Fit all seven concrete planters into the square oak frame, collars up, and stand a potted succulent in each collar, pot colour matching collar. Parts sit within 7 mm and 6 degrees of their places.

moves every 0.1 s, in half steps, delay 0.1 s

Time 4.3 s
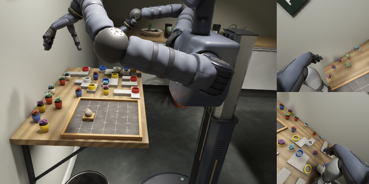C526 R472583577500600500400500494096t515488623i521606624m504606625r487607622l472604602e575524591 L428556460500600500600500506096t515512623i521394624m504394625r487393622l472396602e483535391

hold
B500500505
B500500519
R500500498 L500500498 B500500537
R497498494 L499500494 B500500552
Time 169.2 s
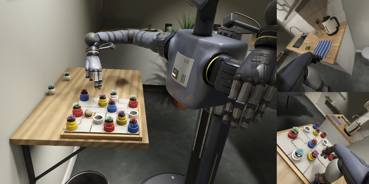C526 R450608496497600496521496402054t515512625i524581625m506581626r490540566l478539559e495564580 L556556350500600500563500577096t515512623i521394624m504394625r487393622l472396602e628557339

R431500586500532502500
R433500586500534502500
R433500586500534502500
R433500586500532502500
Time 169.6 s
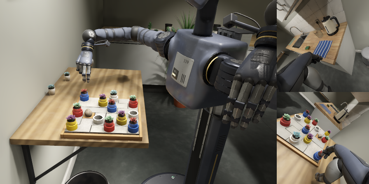C526 R437608513495600496498496400054t515512625i524581625m506581626r490540566l478539559e500561584 L556556350500600500563500577096t515512623i521394624m504394625r487393622l472396602e628557339

R433500586498532502500
R433500586500534502500
R433500586500534502500
R433500586500532502500
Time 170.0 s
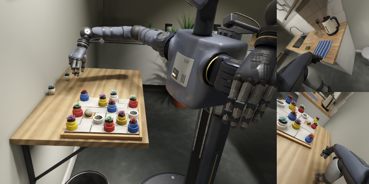C526 R420608534493600497470495405054t515512625i524581625m506581626r490540566l478539559e502560584 L556556350500600500563500577096t515512623i521394624m504394625r487393622l472396602e628557339

R433500586500532502500
R433500584500532502500
R433500584500532504500e473508486
R433500586502530504500e466508481
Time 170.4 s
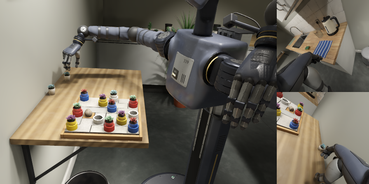C526 R405608553491600498448494415054t515512625i524581625m506581626r490540566l478539559e497562582 L556556350500600500563500577096t515512623i521394624m504394625r487393622l472396602e628556339

R440516576502522502500e457514474
R451540561502514502500e455520470
R467550537e464520475 Le498502500
R487550515e483514487
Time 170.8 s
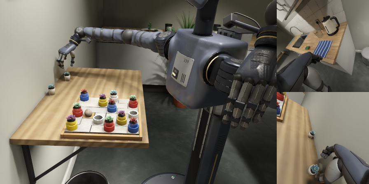C526 R394615567490600499438494422054t515512625i524581625m506581626r490540566l478539559e488566576 L556556350500600500563500577096t515512623i521394624m504394625r487393622l472396602e628556339

R498532502
hold
R500500498500500500500
hold
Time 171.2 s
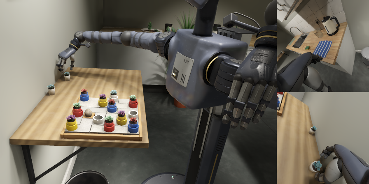C526 R394619567490599500438494422054t515512625i524581625m506581626r490540566l478539559e488567575 L556556350500600500563500577096t515512623i521394624m504394625r487393622l472396602e628557339

hold
R500518500t500502500i500498500m500498500
R500534500t500505500i500495500m500494500
R500538498
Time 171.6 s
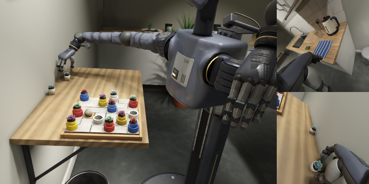C526 R394623567490600500438494422050t515514625i524580626m506579626r490540566l478539559e487569575 L556556350500600500563500577096t515512623i521394624m504394625r487393622l472396602e628557339

R500534498t500505500i500495500m500494500
R500528500t500504500i500495500m500494500
R500518500t500504500i500495500m500494500
R500508500t500504500i500495500m500494500
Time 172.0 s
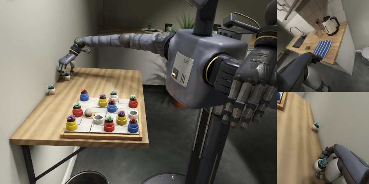C526 R394629567490600500438494421038t515519625i524573626m506571626r490540566l478539559e487571574 L556556350500600500563500577096t515512623i521394624m504394625r487393622l472396602e628557339

Rt500504500i500495500m500494500
Rt500505500i500495500m500494500
Rt500501500i500494500m500498499
Ri500494500
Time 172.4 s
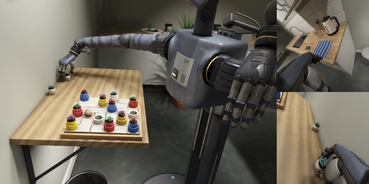C526 R394629567490600500438494421031t515521625i524568626m506567626r490540566l478539559e487571574 L556556350500600500563500577096t515512623i521394624m504394625r487393622l472396602e628557339

Rt500505499i500499500m500496499
R500496500t501509498r500501498l501500499
R500478500i499500499m500496499r500500497l500500497
R500452498t501507499i499498499
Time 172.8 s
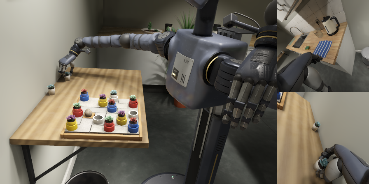C526 R394628567490600500438494422030t515523624i524568626m506567626r490540565l479539558e487570574 L556556350500600500563500577096t515512623i521394624m504394625r487393622l472396602e628557339

R505426491t500506499i499497499r500500497
R512410481l501501498
R523410462
R533422441r500501498
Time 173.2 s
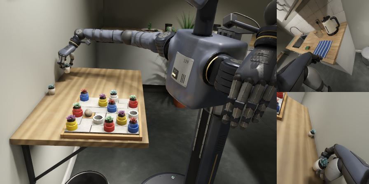C526 R395612564490599500438494422030t515522624i524568626m506567626r490540562l479540555e490566577 L556556350500600500563500577096t515512623i521394624m504394625r487393622l472396602e628557339

R543448422t500507499i500497499m500495499l500500499
R548472409t500508499i500496499r500501498l500500499
R552488405r500501498l500500499
R554498403l500500499
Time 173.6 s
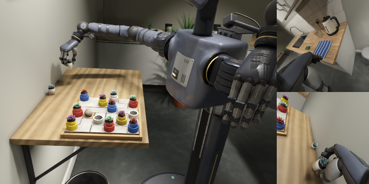C526 R405602547490599500438494422029t515522625i524567625m506566626r490541560l479540554e499561583 L556556350500600500563500577096t515512623i521394624m504394625r487393622l472396602e628557339

R554500403
R554500403
R552500403
R552500403
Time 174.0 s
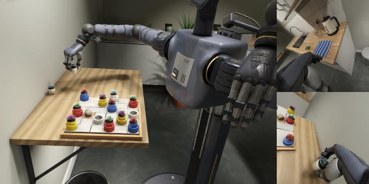C526 R417602525490599500438494422029t515522625i524567625m506566626r490542559l478540553e503559585 L556556350500600500563500577096t515512623i521394624m504394625r487393622l472396602e628557339

R554500403
R554500405
R552500405
R552500405e462512481
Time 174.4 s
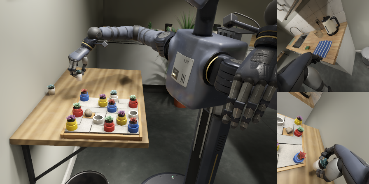C526 R431602502490599500438494421029t515522625i524567625m506566626r490542559l478540553e499561583 L556556350500600500563500577096t515512623i521394624m504394625r487393622l472396602e628557339

R552500403e454512474
R552498403e447518467
R554500403e440520459
R554500403
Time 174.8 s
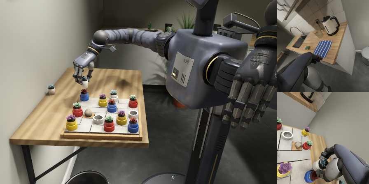C526 R443602480490599500438494421029t515522625i524567625m506566626r490542559l478540553e488565575 L556556350500600500563500577096t515512623i521394624m504394625r487393622l472396602e628557339

R552498405
R552500405
R554504405
R552512405
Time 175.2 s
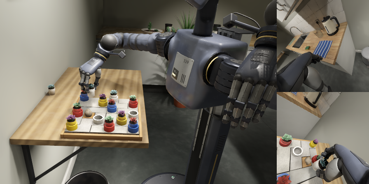C526 R455602459490599500438494422029t515522625i524567625m506566626r490542559l478540553e472570559 L556556350500600500563500577096t515512623i521394624m504394625r487393622l472396602e628557339

R547526416
R540540430e465528419
R524544456
R512542481
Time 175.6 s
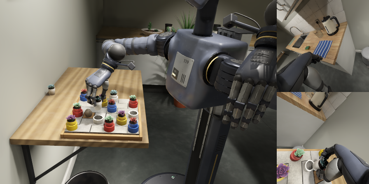C526 R463610444490599500438494422029t515522625i524567625m506566626r490542559l478540553e464577542 L556556350500600500563500577096t515512623i521394624m504394625r487393622l472396602e628556339

R504526496
hold
hold
hold
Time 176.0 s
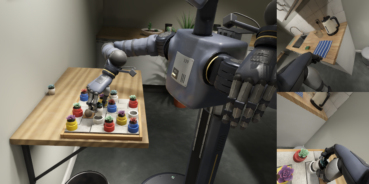C526 R464613444490600500438494422029t515522625i524567625m506566626r490542559l478540553e464579541 L556556350500600500563500577096t515512623i521394624m504394625r487393622l472396602e628556339

R500502498503500506500
R498510498505500510500t499508498r500500499
R500528498
R500542500502500502500
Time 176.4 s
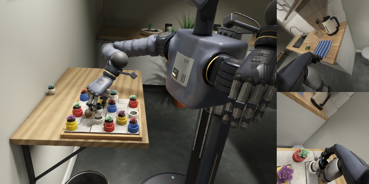C526 R463615443486599502439493421029t515522625i524567625m506566626r490542558l478540553e464579540 L556556350500600500563500577096t515512623i521394624m504394625r487393622l472396602e628556339

R500536502
R500522502
R500510500
hold
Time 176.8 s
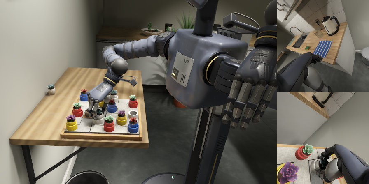C526 R463622443486599502439493421029t514522624i524567625m506566626r490542558l478540553e465583540 L556556350500600500563500577096t515512623i521394624m504394625r487393622l472396602e628556339

R500500500
hold
Rt501506499i499498499m500496498
R500500500t500502500i500499500m500499500
R500502500t500499500i500501500m500501500
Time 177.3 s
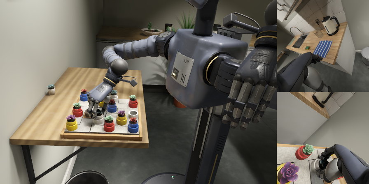C526 R463622443486599502439493421030t515522624i524567625m506566626r490542558l478540553e465583540 L556556350500600500563500577096t515512623i521394624m504394625r487393622l472396602e628556339

Rt500498500i500502500m500502500
Rt500497500i500504500m500504500
Rt500496500i500505500m500505500
Rt500495500i500507500m500509500r500500502l500499502
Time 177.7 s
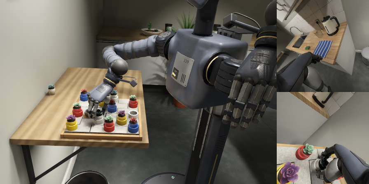C526 R463622443486599502439493421037t514519624i524571625m506570626r490542558l478540553e465584540 L556556350500600500563500577096t515512623i521394624m504394625r487393622l472396602e628556339

Rt500502500i500502500m500503499r500500504l501498503
R498484502t500495500i500508500m500509499r500499504l501498503
R495462507r500500503l501499503
R482448520500506500500m500506500r500500502e495464516
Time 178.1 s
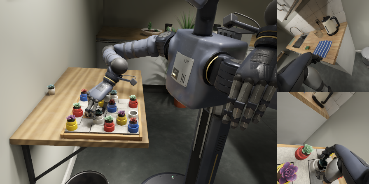C526 R462618444485599502439493421050t514514625i524579625m507580625r490541562l479538557e465582541 L556556350500600500563500577096t515512623i521394624m504394625r487393622l472396602e628556339

R467444535498514498500t501498500r500500502
R460454542496522496500r500500502l500500501
R460474542496530496500
R459488538496534496500r500500502l500501501
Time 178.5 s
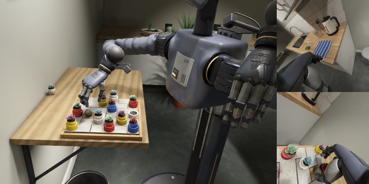C526 R454609452488599502427492432054t515512625i524581625m507582625r490541565l479538558e466575547 L556556350500600500563500577096t515512623i521394624m504394625r487393622l472396602e628557339

R461492536496534496500r500499501
R463496537496534496500l500501501
R461498540496534498500
R461500540496532498500
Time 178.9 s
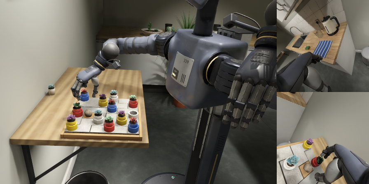C526 R446608460491600501412492454054t515512625i524581625m507582626r490540566l479539559e468575551 L556556350500600500563500577096t515512623i521394624m504394625r487393622l472396602e628557339

R461500540496532498500
R461500538494534499500e507492515
R463500537494534499500
R463500537494534501500
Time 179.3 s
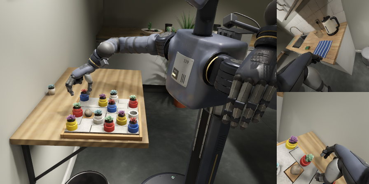C526 R437608469493600499403492478054t515512625i524581625m507582626r490540566l479539560e470574555 L556556350500600500563500577096t515512623i521394624m504394625r487393622l472396602e628557339

R463500537494534501500
R463500539496534500500
R463500539496532500500
R463500537494532501500
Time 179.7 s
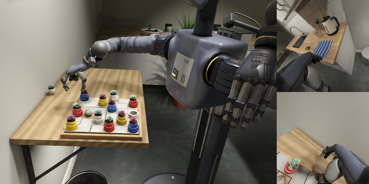C526 R430608476492600497400492501054t515512625i524581625m507582626r490540566l479539560e471574556 L556556350500600500563500577096t515512623i521394624m504394625r487393622l472396602e628557339

R463500537494534501500
R463500537494534503500
R463500537494534503500
R463500537494534503500
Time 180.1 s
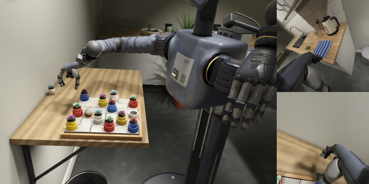C526 R422608484490599494404492527054t515512625i524581625m507582626r490540566l479539560e472574557 L556556350500600500563500577096t515512623i521394624m504394625r487393622l472396602e628557339

R463500537496532502500e498496498
R463500537496532504500e498496498
R463498539496534504500e498500498
R465500537496534504500e495502492
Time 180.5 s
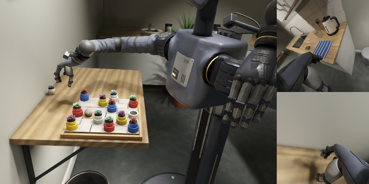C526 R412608494486599494416491553054t515512625i524581625m507582626r490540566l479539560e472574557 L556556350500600500563500577096t515512623i521394624m504394625r487393622l472396602e628557339

R463500537496534504500
R463500537494534505500
R465500537496534504500
R465502537496532504500
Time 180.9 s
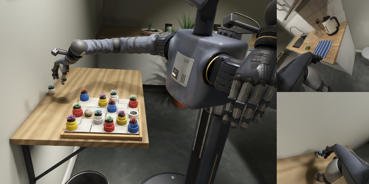C526 R404608502481598494433491574054t515512625i524581625m507582626r490540566l479539560e471575555 L556556350500600500563500577096t515512623i521394624m504394625r487393622l472396602e628557339

R463502535497532506500
R463506537499534506500
R463510537499534506500
R459522540498528504500
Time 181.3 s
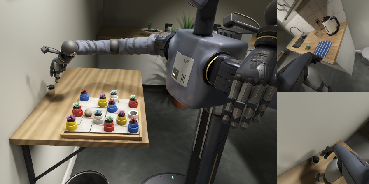C526 R396609509477597497451491587054t515512625i524581625m507582626r490540566l479539560e469576552 L556556350500600500563500577096t515512623i521394624m504394625r487393622l472396602e628557339

R456536544498522504500e495504490
R467542535498514504500
R482540520
R495528507
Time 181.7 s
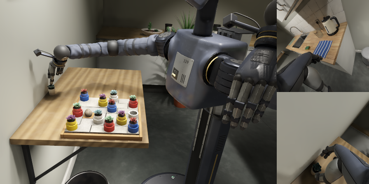C526 R388617517474597499464491593054t515512625i524581625m507582626r490540566l479539560e468577549 L556556350500600500563500577096t515512623i521394624m504394625r487393622l472396602e628557339

R500510500
hold
hold
R500518500t500502500i500498500m500498500
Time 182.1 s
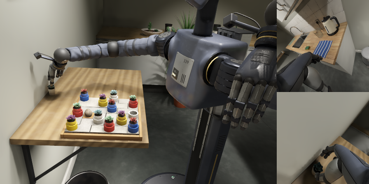C526 R388619517474597499464491593054t515512625i524581625m507582626r490540566l479539560e468579549 L556556350500600500563500577096t515512623i521394624m504394625r487393622l472396602e628557339

R500534500t500505500i500495500m500495500
R500538500m500495500
R500534500t500505500i500495500m500495500
R500526500t500504500i500495500m500495500
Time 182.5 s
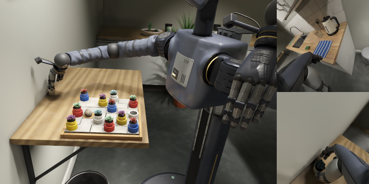C526 R388627517474597499464491593044t515517625i524576625m506576625r490540566l479539560e469582549 L556556350500600500563500577096t515512623i521394624m504394625r487393622l472396602e628557339

R500518500t500504500i500495500m500495500
R500510500t500504500i500495500m500494500
Rt500504500i500495500m500495500
Rt500505500i500495500m500495500
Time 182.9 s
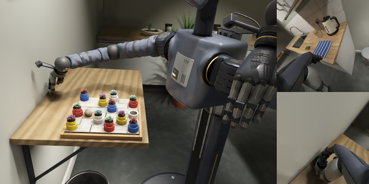C526 R388630517474597499464491593033t515521625i524570625m506570626r490540566l479539560e469583548 L556556350500600500563500577096t515512623i521394624m504394625r487393622l472396602e628557339

Rt500505500i500495500m500494500
Rt500502500i500499500m500499500
Rt500506498i499498499m500498498r500500499l500500499
R500496500t500508498i499498499m500498498r500500497l500500497
R502478500t500509498i499495499m500495498l501500497
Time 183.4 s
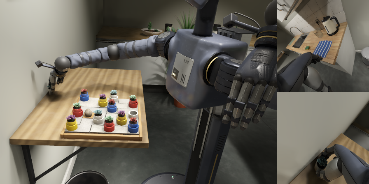C526 R388630517474597499464491593031t515523625i524568625m507568625r490540565l478539559e469583548 L556556350500600500563500577096t515512623i521394624m504394625r487393622l472396602e628557339

R502452500r500500497
R508428497500494500500r500500497l501501498
R515416493502486498500t501508499l500500498e502462522
R521426490502476500500
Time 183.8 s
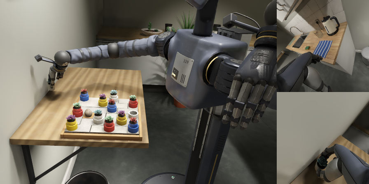C526 R389618517474597498461491592030t515523624i524567625m507567625r490540561l479540556e469577551 L556556350500600500563500577096t515512623i521394624m504394625r487393622l472396602e628557339

R523446488500466500500r500501498l500500498
R525464488498462498500
R525474490500462500500
R527480488500462500500m500496499r499501499l500501499
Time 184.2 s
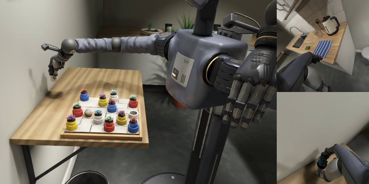C526 R393607514475597493442491581030t515522625i524567625m507567625r491541559l479540554e472574558 L556556350500600500563500577096t515512623i521394624m504394625r487393622l472396602e628557339

R529482485500462500500
R529486483500462500500
R529490483498462500500
R531492485498462498500
